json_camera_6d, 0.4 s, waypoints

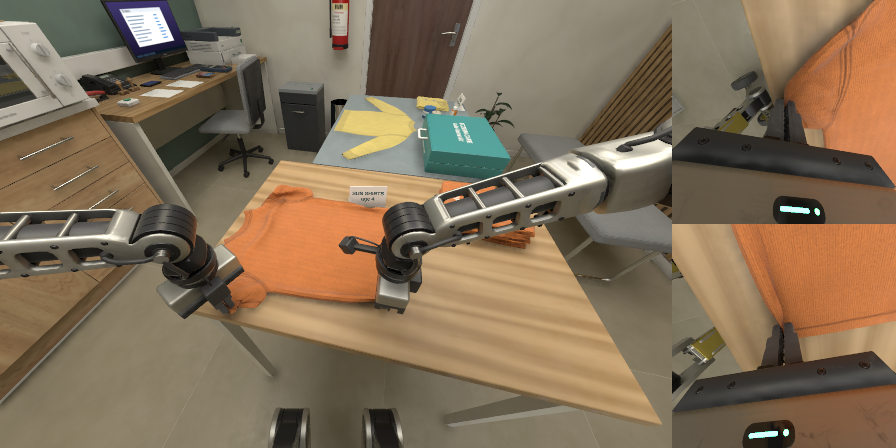R 96 155 453, -1 70 71, 22 -70 68, 4. L -218 158 439, 0 70 72, 62 -56 55, 3. Base. Head 0 46. Camera 452, 0 -70 -72
{"right": {"position": [0.096, 0.155, 0.453], "rotation": [-0.976, -0.160, 0.147, 0.218, -0.696, 0.684], "gripper": 0.004}, "left": {"position": [-0.218, 0.158, 0.439], "rotation": [-0.784, -0.443, 0.434, 0.620, -0.564, 0.545], "gripper": 0.003}, "base": [0.000, 0.000, 0.000], "head": [0.002, 0.799]}

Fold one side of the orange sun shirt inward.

{"right": {"position": [0.097, 0.141, 0.443], "rotation": [-0.976, -0.162, 0.146, 0.218, -0.677, 0.703], "gripper": 0.006}, "left": {"position": [-0.231, 0.126, 0.417], "rotation": [-0.800, -0.385, 0.461, 0.597, -0.590, 0.543], "gripper": 0.005}, "base": [0.000, 0.000, 0.000], "head": [0.000, 0.796]}
